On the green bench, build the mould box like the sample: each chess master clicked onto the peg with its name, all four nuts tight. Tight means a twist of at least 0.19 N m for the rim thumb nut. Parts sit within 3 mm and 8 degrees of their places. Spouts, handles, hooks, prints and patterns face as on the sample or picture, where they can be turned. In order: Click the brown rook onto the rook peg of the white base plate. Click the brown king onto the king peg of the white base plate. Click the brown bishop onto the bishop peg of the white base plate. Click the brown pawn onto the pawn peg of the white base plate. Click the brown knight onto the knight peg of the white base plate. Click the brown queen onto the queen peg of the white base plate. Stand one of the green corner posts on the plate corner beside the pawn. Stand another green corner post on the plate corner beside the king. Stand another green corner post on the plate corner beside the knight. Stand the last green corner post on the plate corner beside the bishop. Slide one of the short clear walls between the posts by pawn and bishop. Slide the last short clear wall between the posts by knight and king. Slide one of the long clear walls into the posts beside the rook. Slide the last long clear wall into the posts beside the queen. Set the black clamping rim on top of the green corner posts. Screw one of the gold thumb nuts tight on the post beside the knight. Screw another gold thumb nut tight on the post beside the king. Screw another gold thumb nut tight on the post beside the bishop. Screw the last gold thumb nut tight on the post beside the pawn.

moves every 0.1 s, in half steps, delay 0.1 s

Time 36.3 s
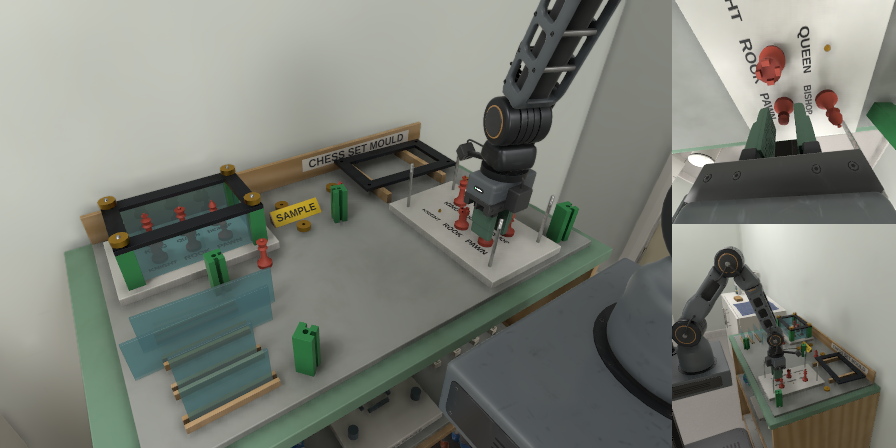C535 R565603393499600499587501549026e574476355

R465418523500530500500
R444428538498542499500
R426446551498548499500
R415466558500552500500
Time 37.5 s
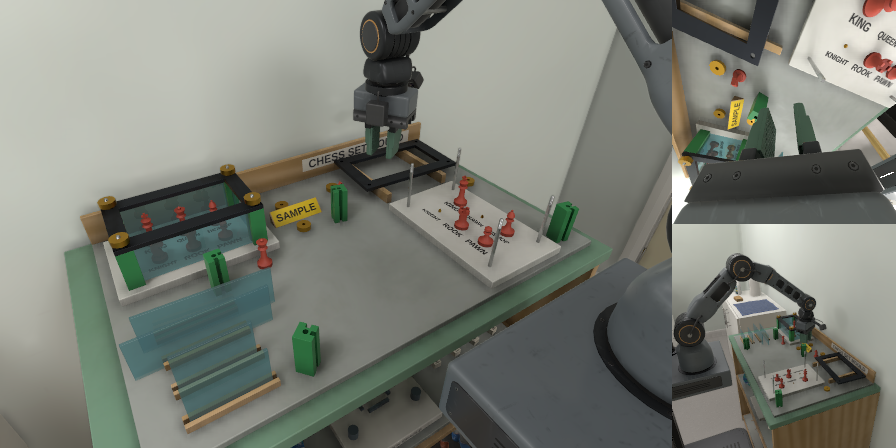C535 R517584427500600499585499447026e552492365

R430552549502546501500
R456556534502532501500
R479550515502520501500
R494530506
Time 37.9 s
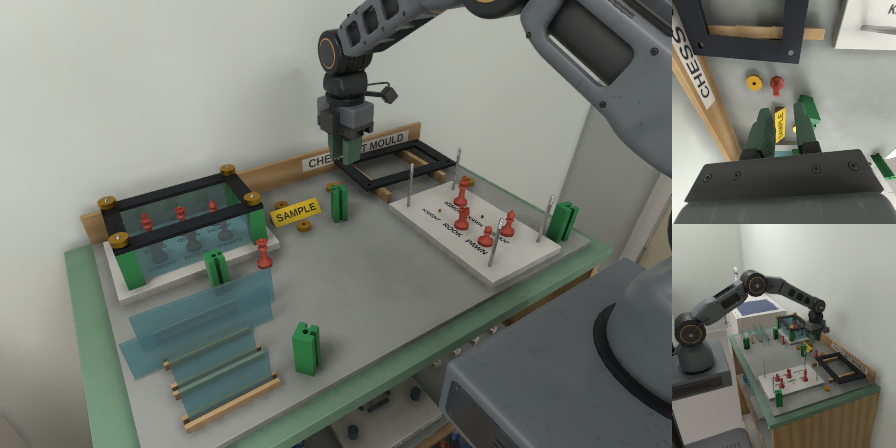C535 R504594436500600499565499424026e545507371

hold
hold
hold
hold
hold
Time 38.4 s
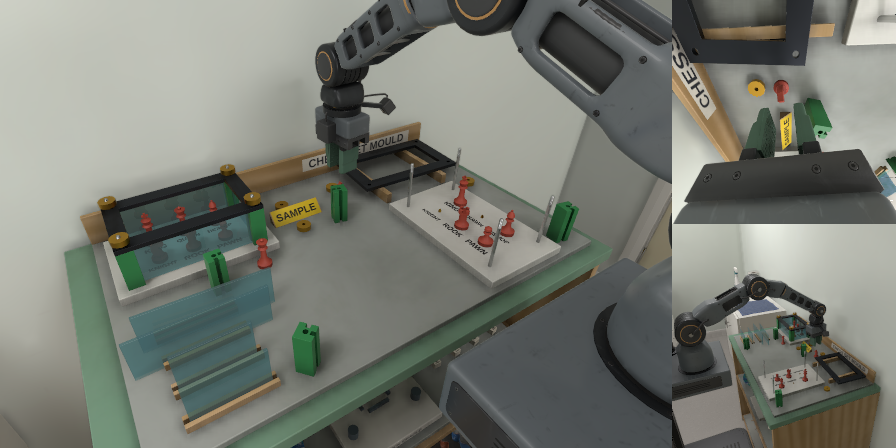C535 R504597436500600500563500423026e545508372

R496526502500512500500
R493552507500520500500
R494552506500514500500
R499538502
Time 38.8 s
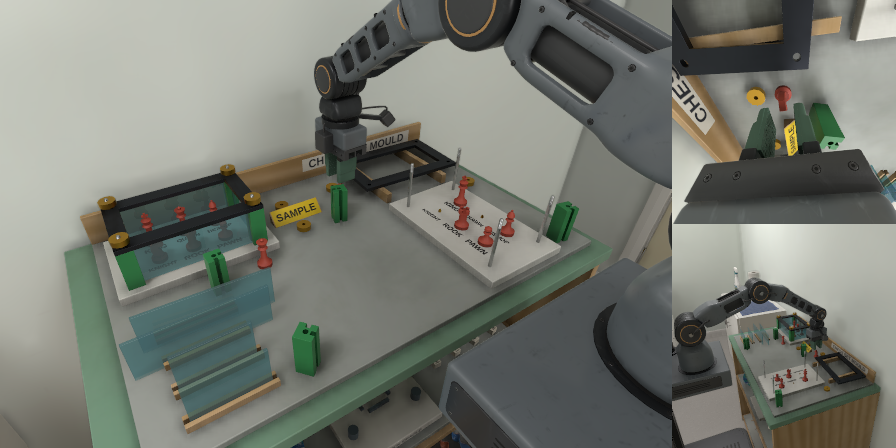C535 R503605437500600500556500417026e543514374

R500530500
R500528500
R499516502
R500506500
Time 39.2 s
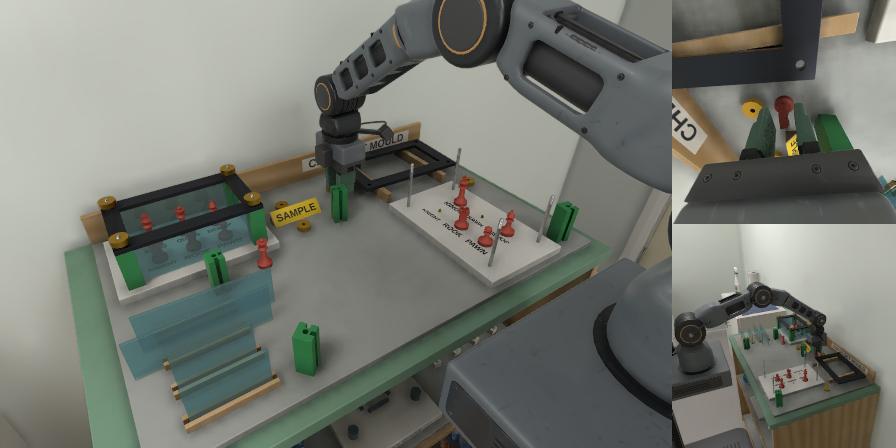C535 R503610437500600500556500417026e543517375

hold
hold
R500498500500500500474
hold
R500500500
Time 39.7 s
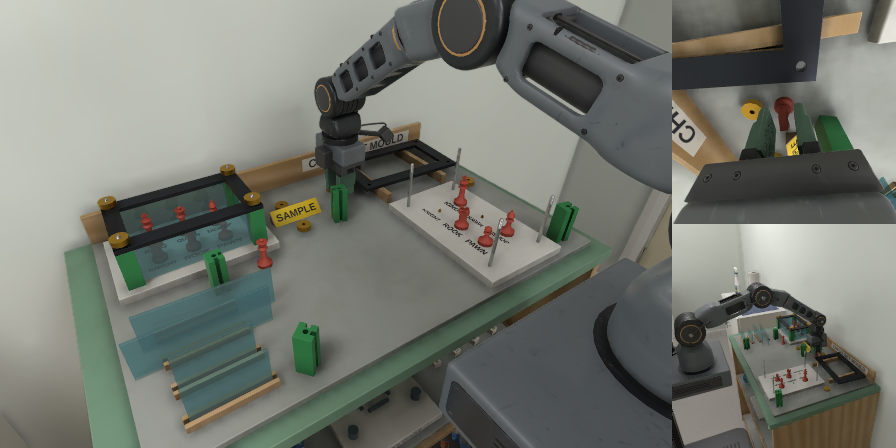C535 R503611437500600500556500417026e543517375

hold
hold
hold
R500496500
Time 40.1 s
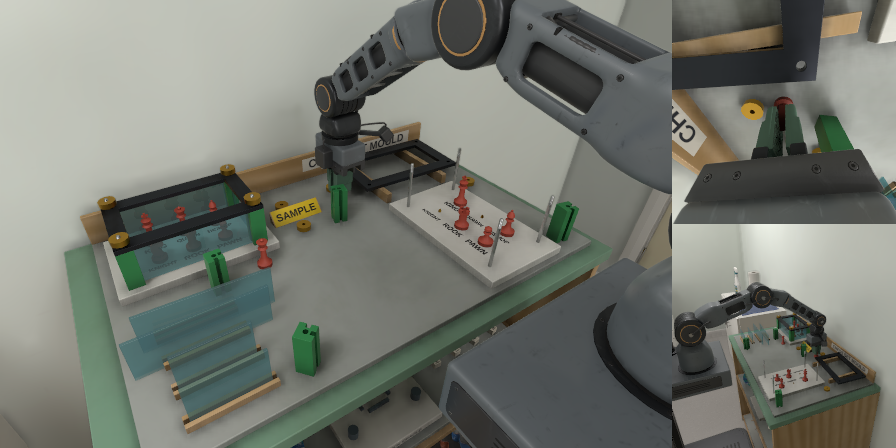C535 R503611437500600500556500417008e543518375

R501478498500494500500
R504454498500486500500
R511428497500476500500
R521412492500464500500
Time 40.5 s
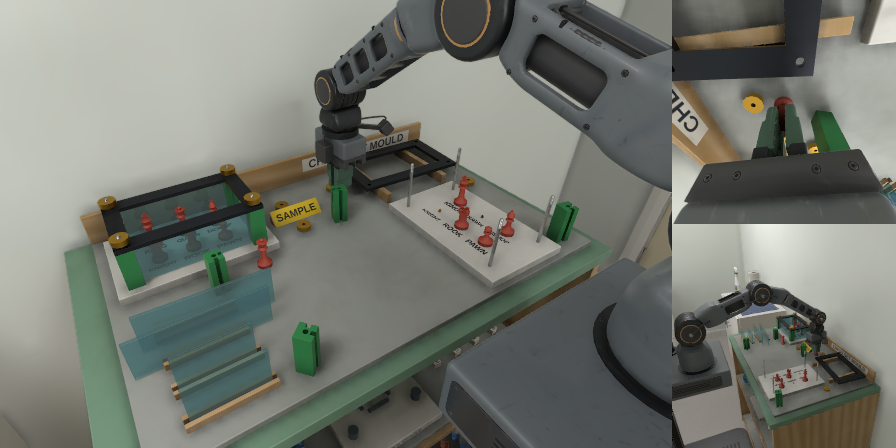C535 R503604437500600500562500421008e544511373

R537408485500454500500
R553416479498448499500
R571432473498442499500
R583448469501434498500
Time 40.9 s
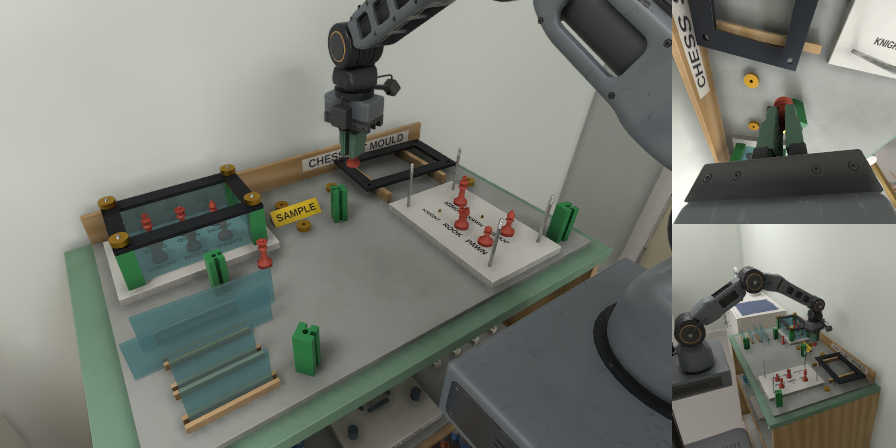C535 R513585433499600500585501448008e552494366

R592464465501430498500
R596478462499426497500
R597492464498426499500
R595506464500426500500
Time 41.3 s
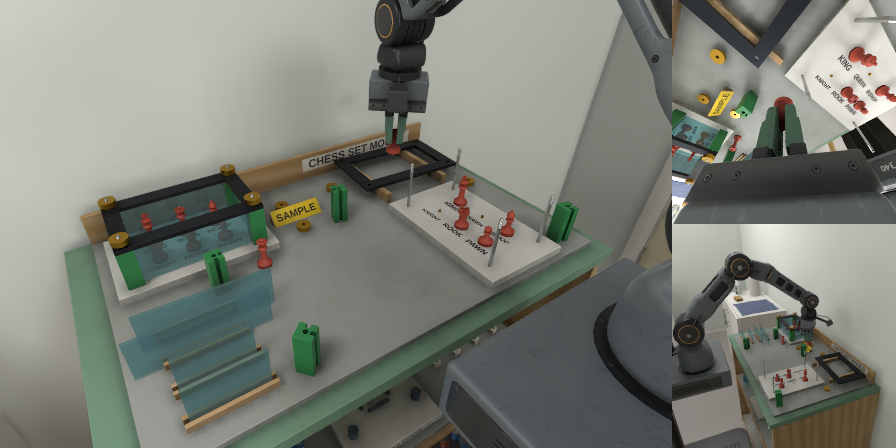C535 R532578425500600500600500499008e563481358

R585534468501432498500
R570560475501440498500
R542582486499458497500
R516590493500478500500
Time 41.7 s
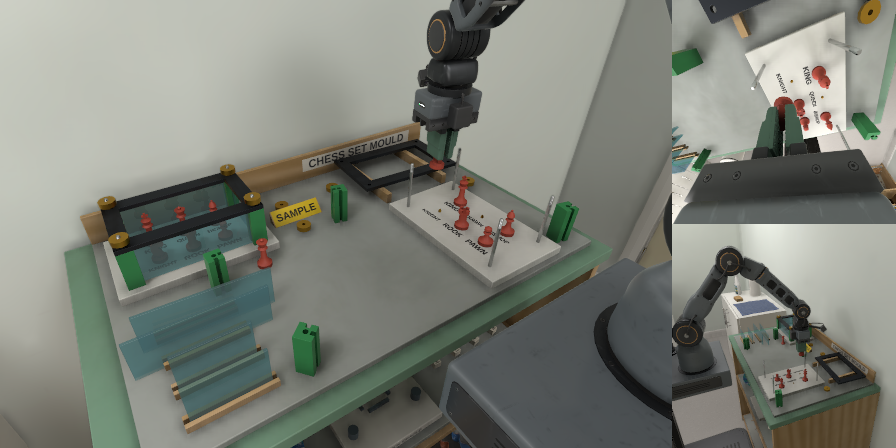C535 R549587419499600500589501546008e568480359

R503578499500492500500
R500554500
R500526500
R500508500
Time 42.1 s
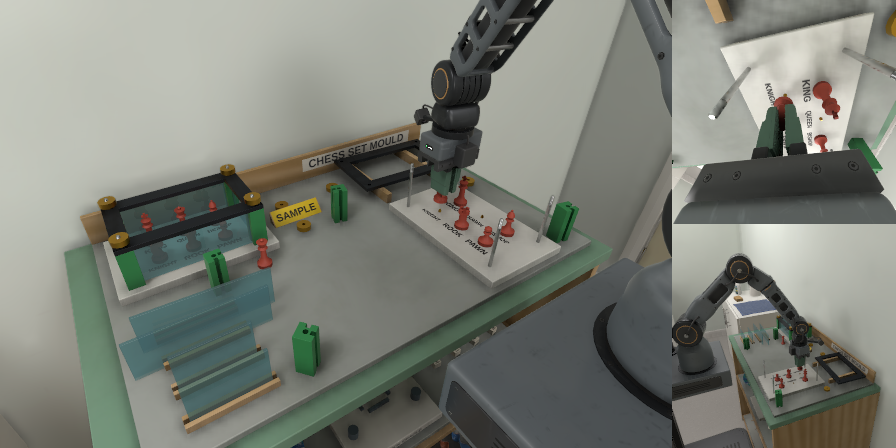C535 R550601418500600500586500551008e566486365

hold
hold
R500504500
R501508503
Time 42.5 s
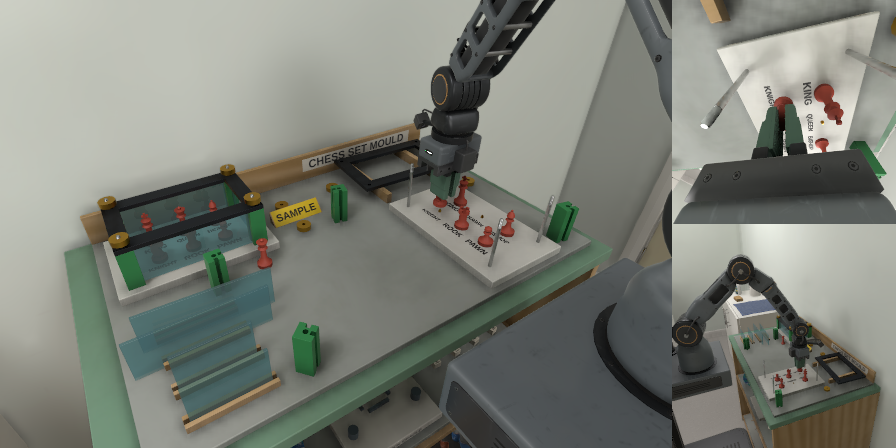C535 R550602418500600500586500551008e566487366

R502510504499498502500
R503510502
R502512501
R500512500
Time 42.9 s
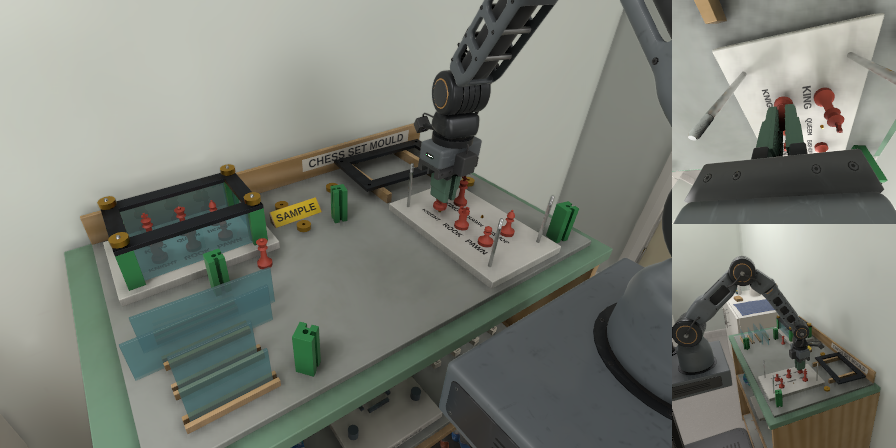C535 R551605418499600499586501552008e566488367

R500510500
R499510502
R499514502
R499518502
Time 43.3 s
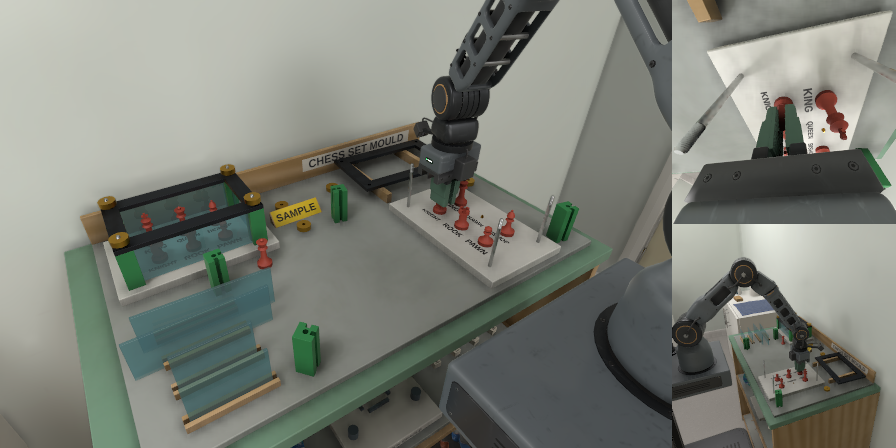C535 R551606418499600499586501552008e566489368

R498524503
R500530504
hold
R498532503
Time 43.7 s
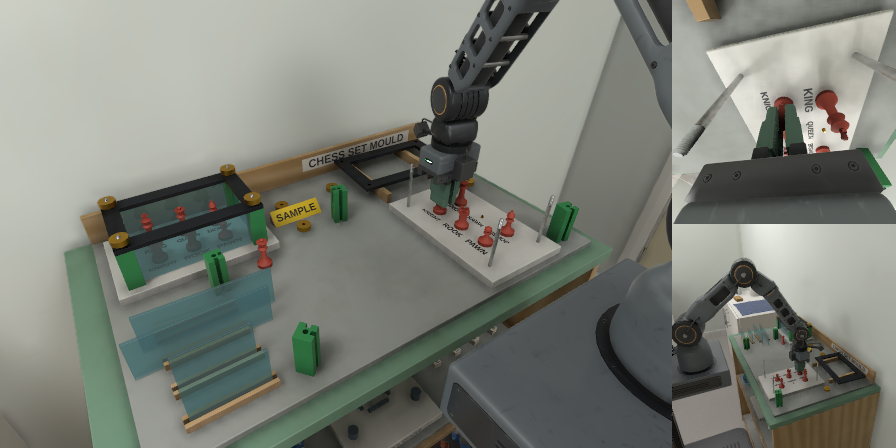C535 R551606418500600499586501552008e566490369

hold
hold
R499520502
R499510502
R500504500
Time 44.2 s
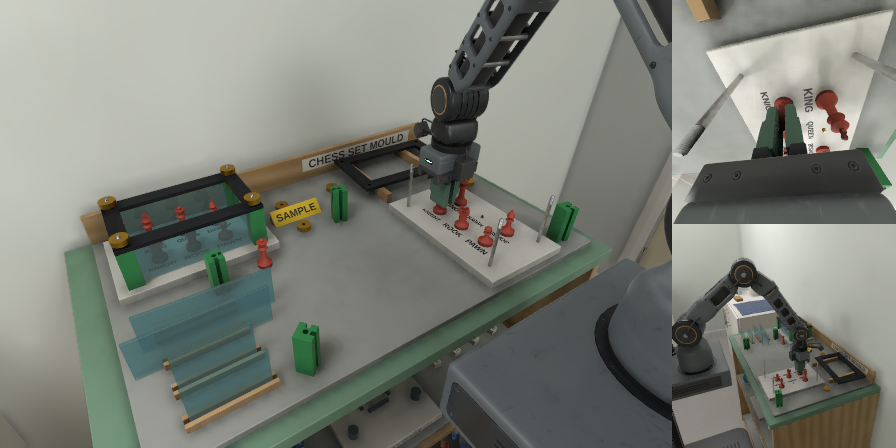C535 R551606418500600499586501552008e566489368

R500498500
R500496500
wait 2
R500496500499500502527
hold
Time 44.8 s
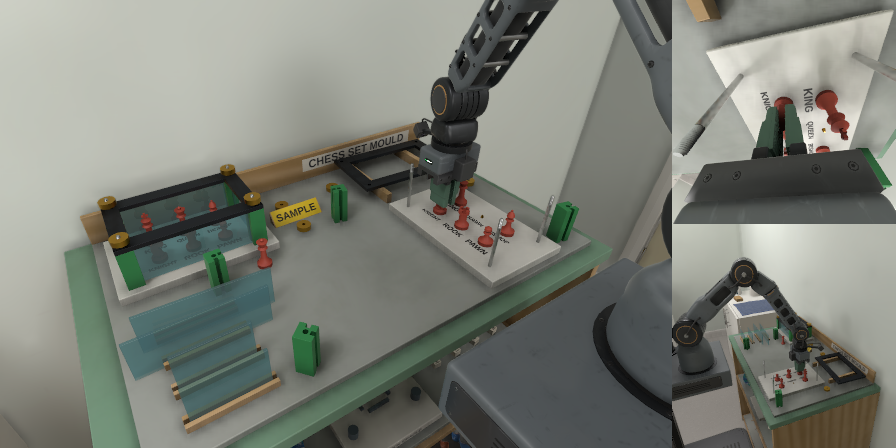C535 R551606418500600499586501551008e566489368

hold
hold
hold
hold
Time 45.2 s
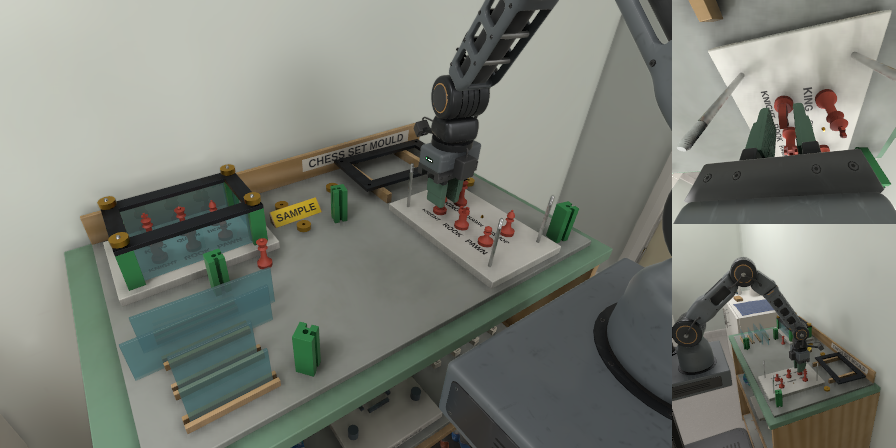C535 R551606418499600499586501552034e566489368

hold
hold
R500488500
R500468500
R491448495502500501500
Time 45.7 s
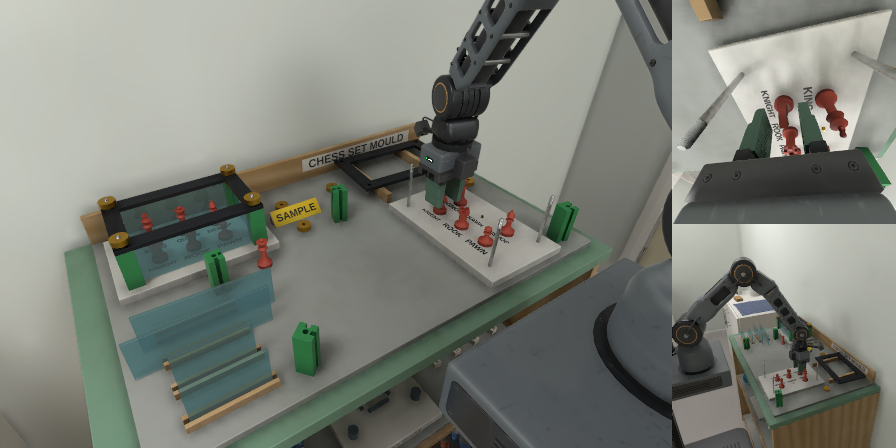C535 R551604418499600499586502551035e567487366

R478434489503500502500
R454444479507500504500
R427472467510500506500
R410494459510500506500
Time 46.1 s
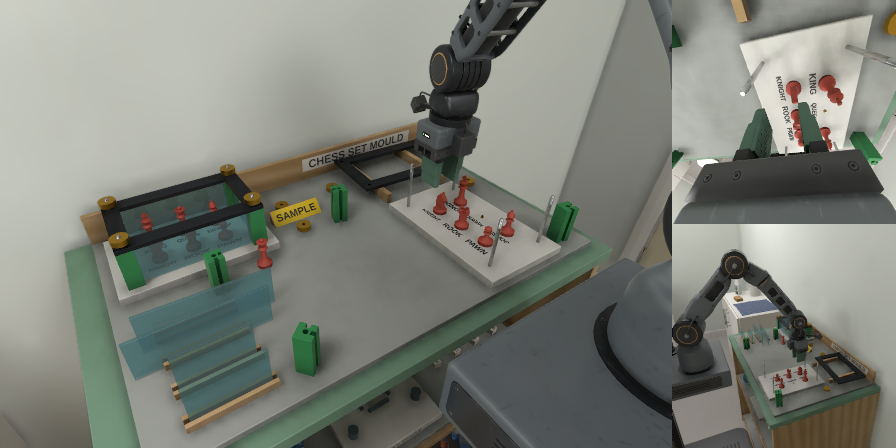C535 R543592415497600503586501551035e565480357

R407500457512500507500
R408500458512500507500
R408500458512500507500
R406500459512500507500
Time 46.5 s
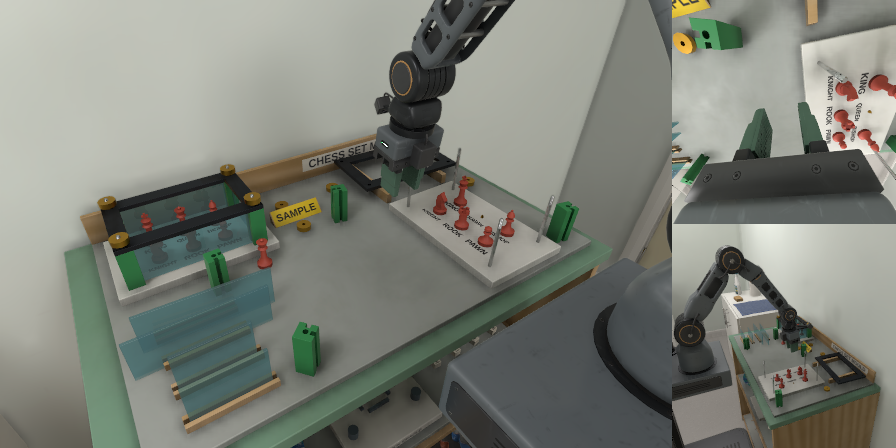C535 R523592406492599512586501551035e556478351

R407500457512500507500
R407498457512500507500
R407498457513500510500
R407500457513500510500
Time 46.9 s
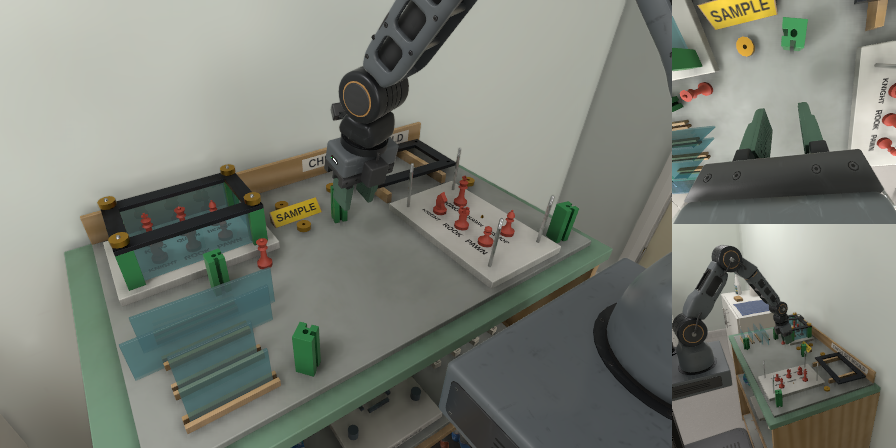C535 R502591397487597522586500552035e548479345

R408500458512500507500
R407498460512500507500
R410498459512500507500
R427508467509500508500
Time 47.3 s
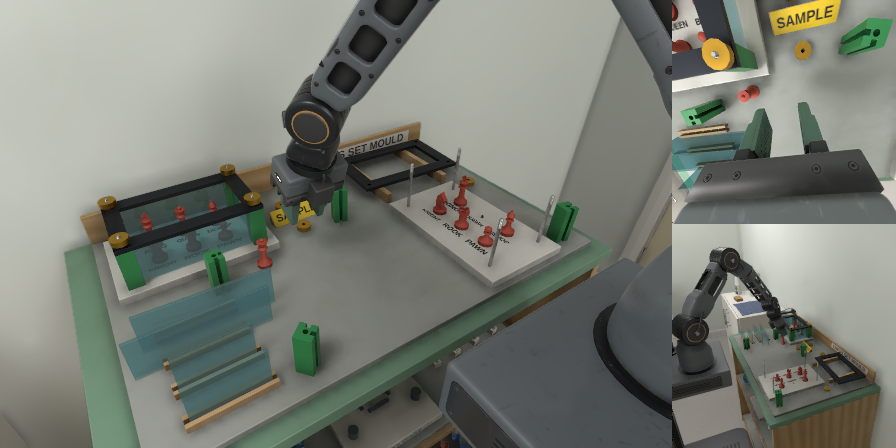C535 R482591388482593531586500552035e539483339

R453520478506500506500
R476520490
R492510498502500501500
R500502500
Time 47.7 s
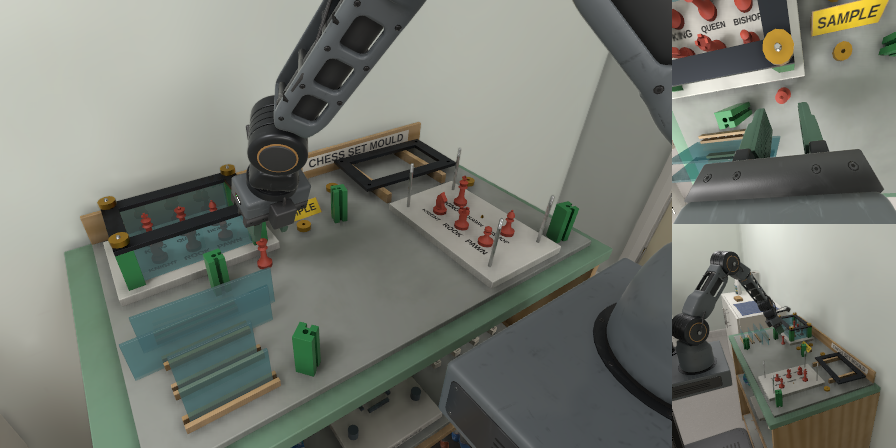C535 R472595383479591534585500552035e534486338

hold
hold
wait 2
R501500503
hold
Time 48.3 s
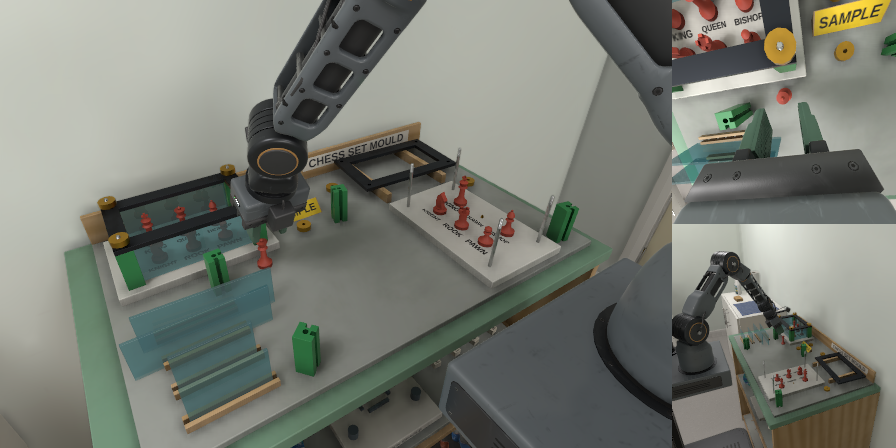C535 R472595383479591535586500552035e534486338

hold
hold
R497502501492516498500
R492506502486530496500
R490514501485534493500
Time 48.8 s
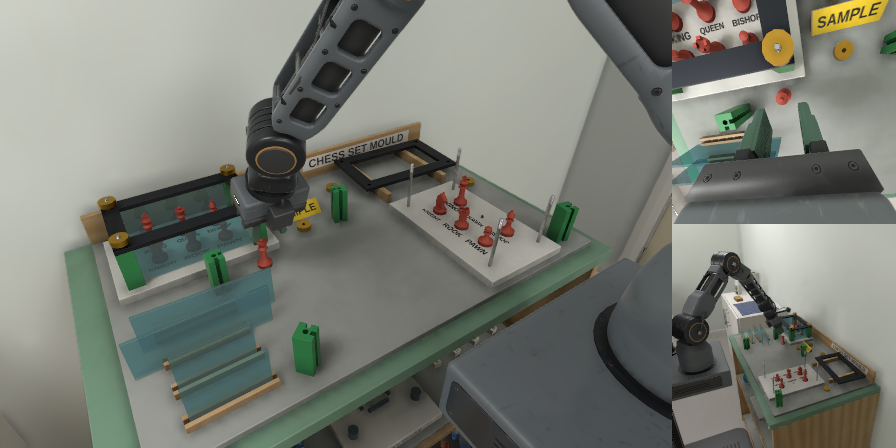C535 R472595384483593533590501545035e532488339

R494522501488530493500
R495526504493520496500
R498528508
R498530511
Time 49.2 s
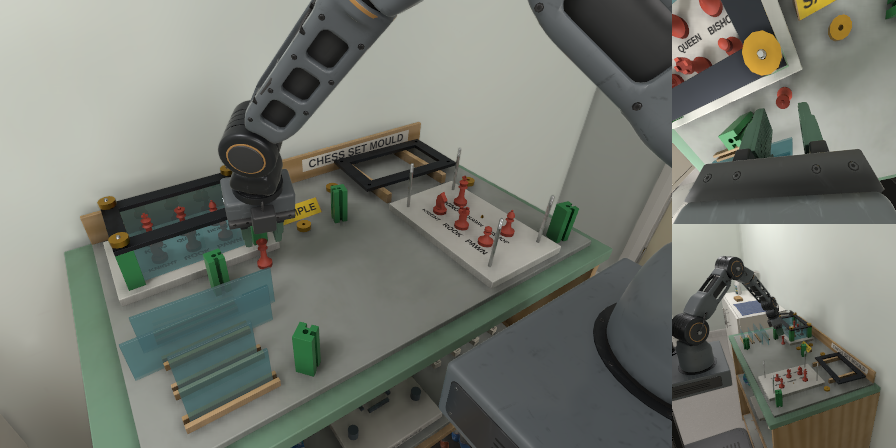C535 R471600385492595529596500527035e528493341

R498530511
R496530510
R498526508
R498514503
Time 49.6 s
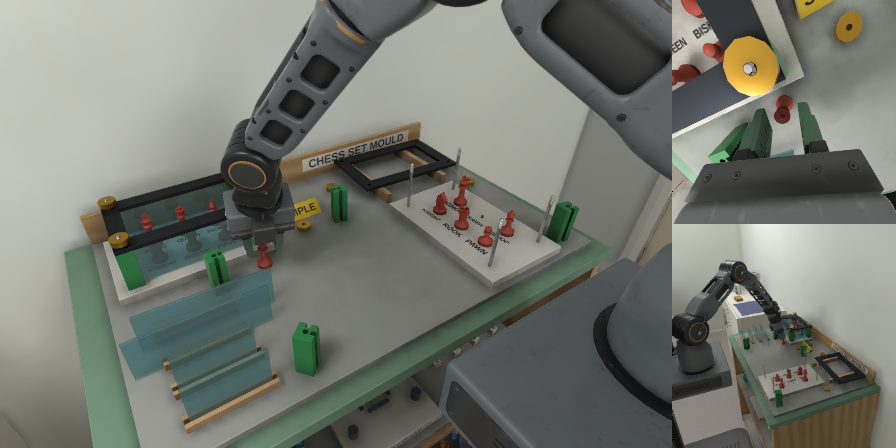C535 R470607387492595529596500527035e526498344

R500504500
hold
hold
hold
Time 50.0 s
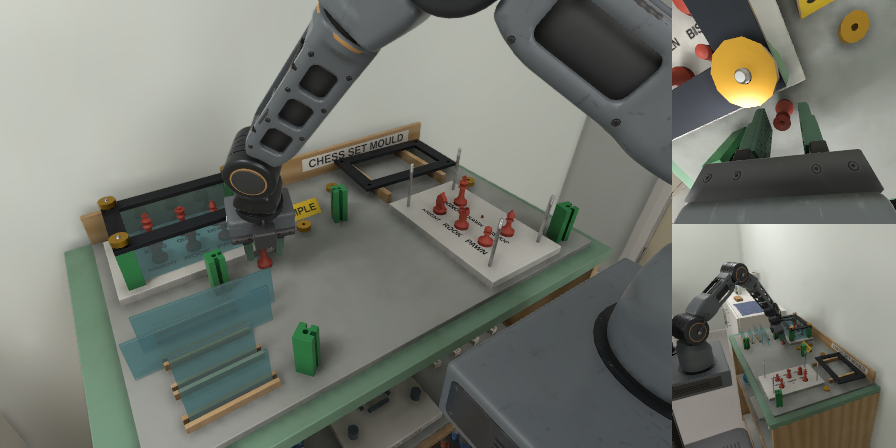C535 R470608387492595529596500527035e526498344

hold
R500500500500500500465
R497500501
hold
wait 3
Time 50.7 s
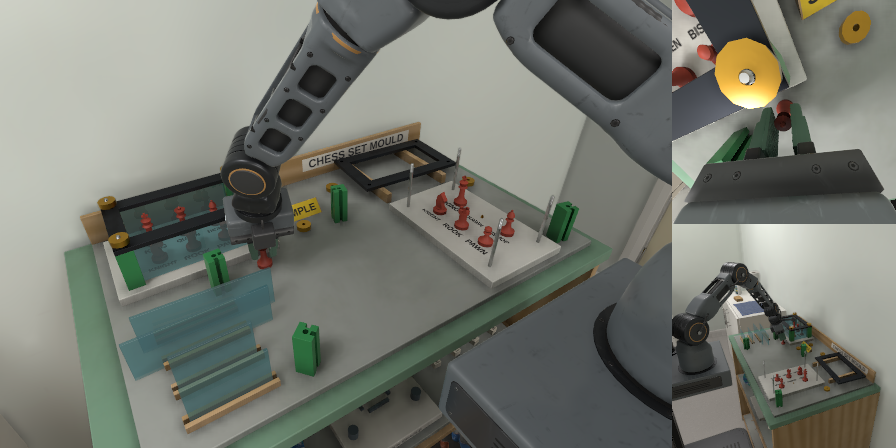C535 R470608387492595529596500527017e525498344

R503486499
R504462500497502501500
R518440504497508501500
R540424511498514499500
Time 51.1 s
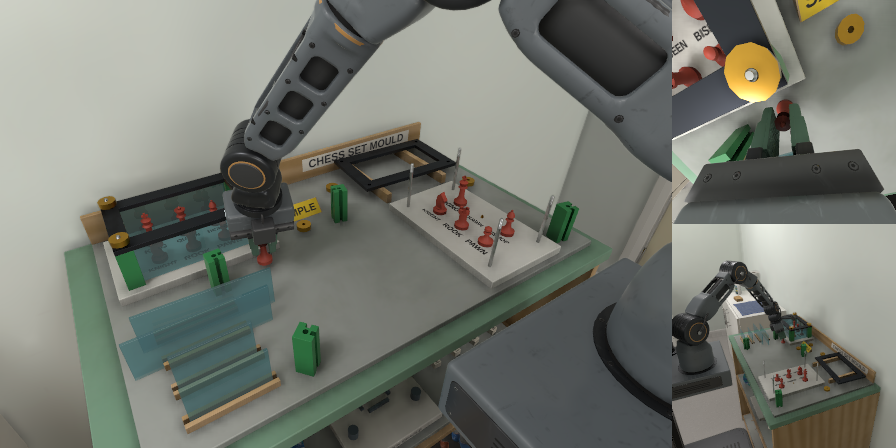C535 R470602387492596528597501526017e529493343

R564426518498520499500
R586444524497524501500
R598464527498526499500
R604480529498526499500
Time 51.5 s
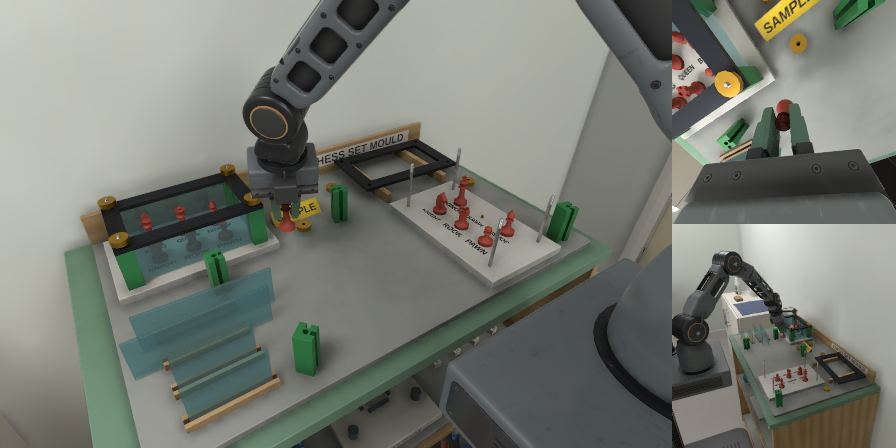C535 R486588391496596528599501511017e541481341

R609492529498526499500
R611498530498526499500
R608500531499528497500
R608500531499528497500
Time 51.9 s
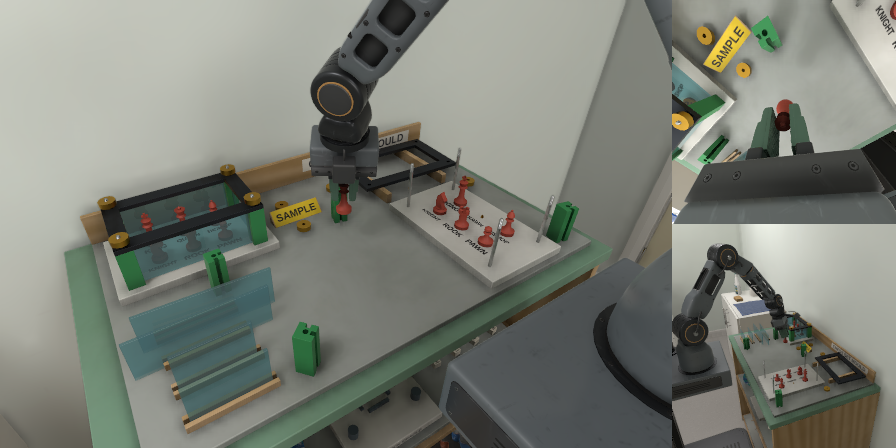C535 R510586397501596527600501491017e552476343

R608502531499526497500
R608502531501526498500
R608500531501528498500
R609500529501528498500
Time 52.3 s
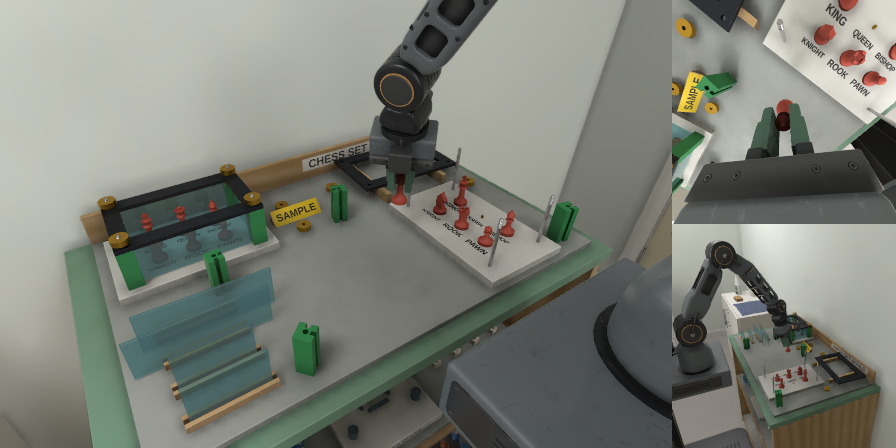C535 R533586404508596525596500471017e562473345

R609502529501528498500
R608506531503526499500
R603518530504526498500
R595538528502524497500
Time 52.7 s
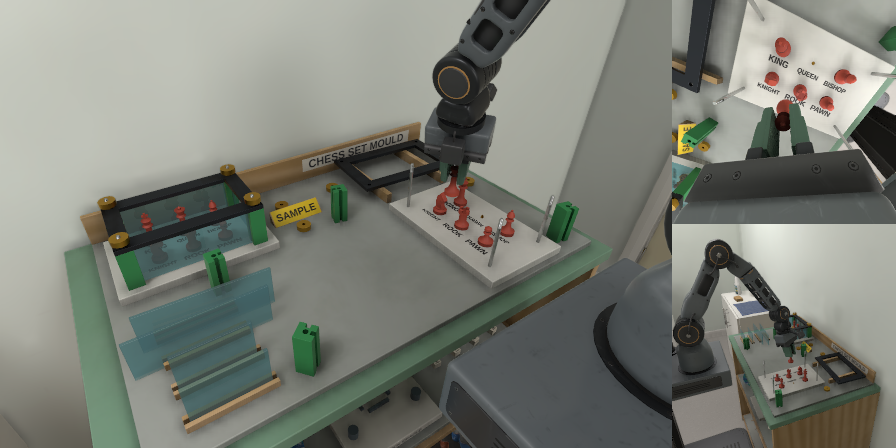C535 R557587410513596524588501452017e570473349

R571552522501520498500
R537554513503512499500
R513540506503506499500
R502520501
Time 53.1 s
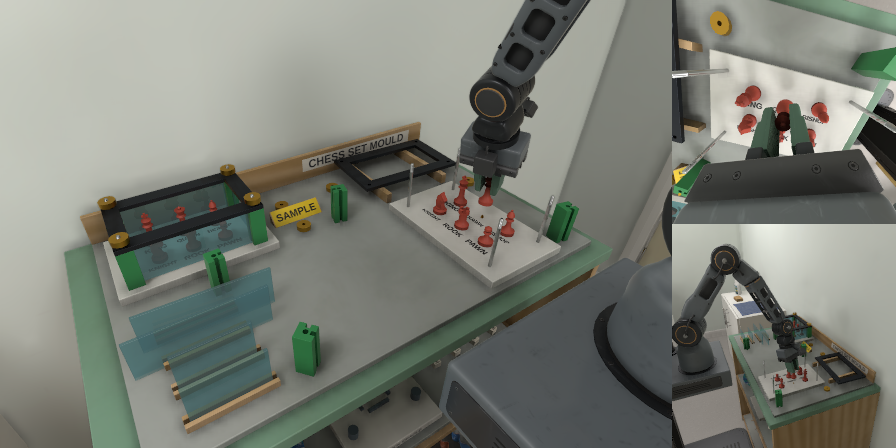C535 R570598413517596524581500441017e572478357

hold
hold
hold
hold
R500506500
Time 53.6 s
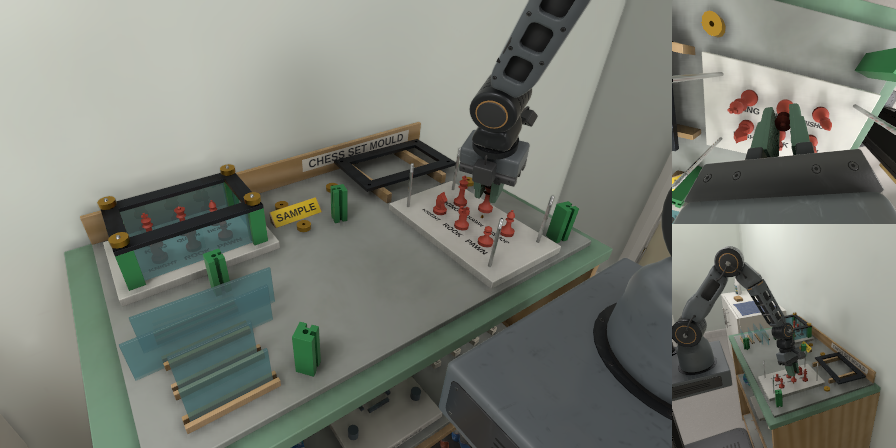C535 R570599413517596524581500441017e572479358

R497514501501500503500
R497516501
R500512500
R502510501
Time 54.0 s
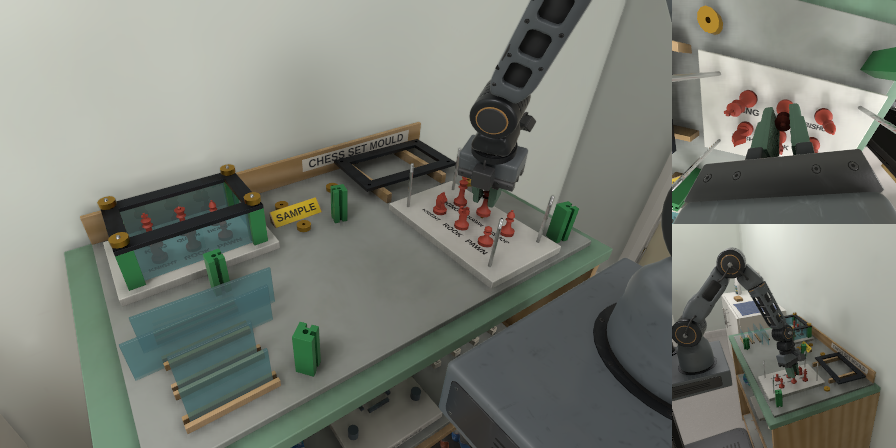C535 R569602413516596524581501441017e571480360

R502512501
R502514501
R502516501
R502522504
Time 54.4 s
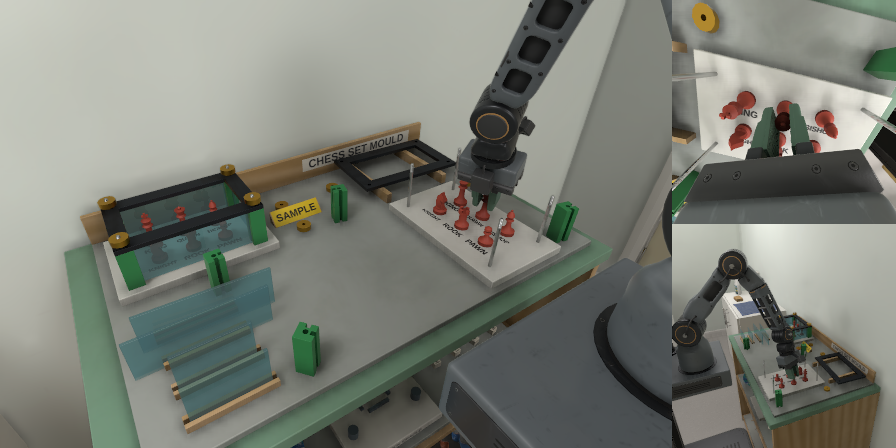C535 R569603413516596525581501441017e571481361

R504526505
R504528505
R506528506
hold
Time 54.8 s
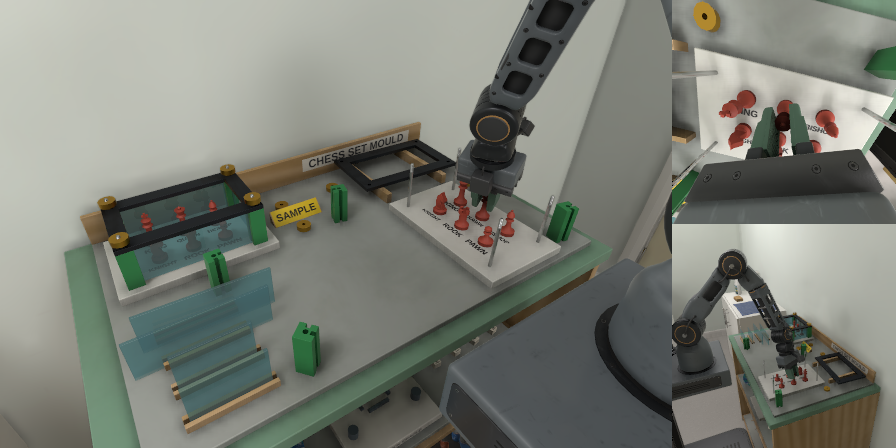C535 R569604413516595525581502441017e571481361

hold
R505518503
R503508502
R502502501
R500496500
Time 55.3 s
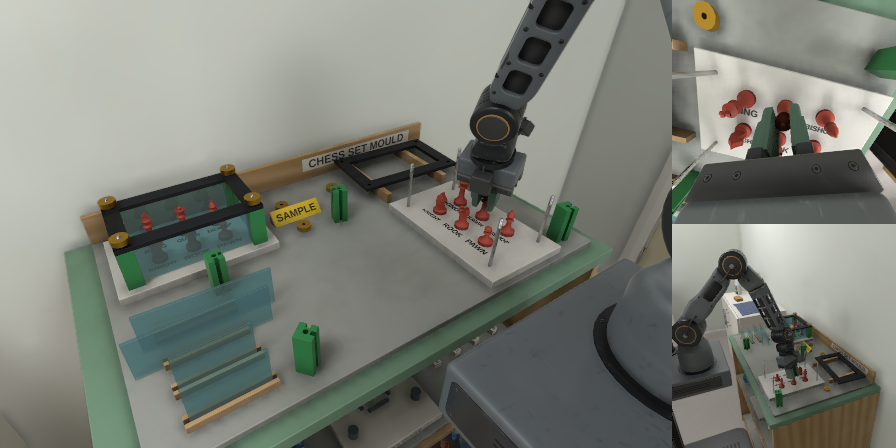C535 R569603413516596525581502441017e571481361

hold
hold
R500496500500502500525
hold
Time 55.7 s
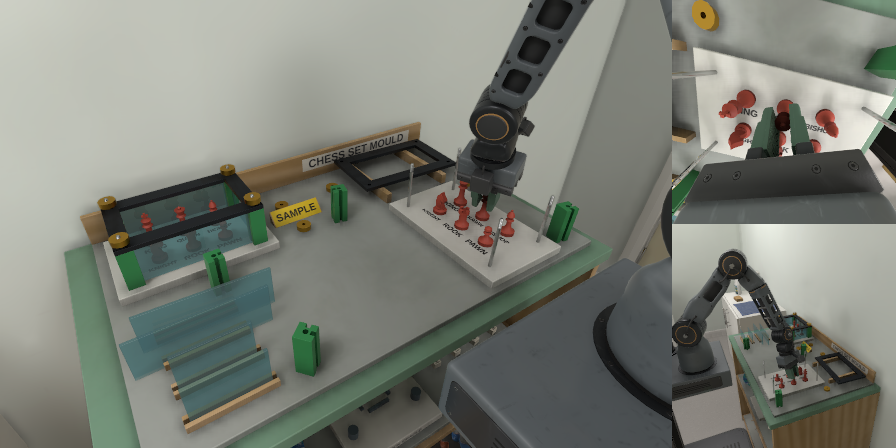C535 R569603413516596524581502441017e571481361

hold
hold
hold
hold
